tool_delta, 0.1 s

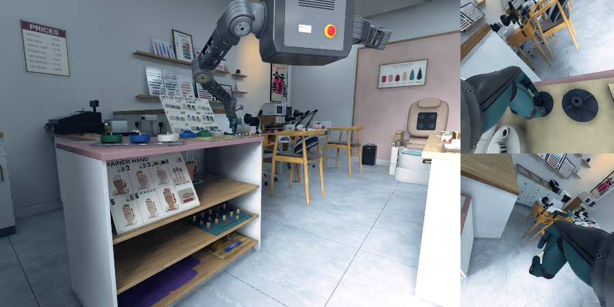R 476 -344 1613, 0 100 1, -24 -1 97, 11, tips 17 29 107, 17 65 108, 7 44 74, -10 40 66. L 27 89 1607, -1 100 0, -19 0 -98, 15, tips 15 -25 124, 16 -68 125, 6 -44 74, -10 -40 66. Base. Camera 916, 0 15 99, 100 0 0

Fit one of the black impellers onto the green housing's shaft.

R500500500500500500501t500499500i500500500m500500500r500500499 L500500500500500500493t500495500i500505500m500500500r500500500 B500500500
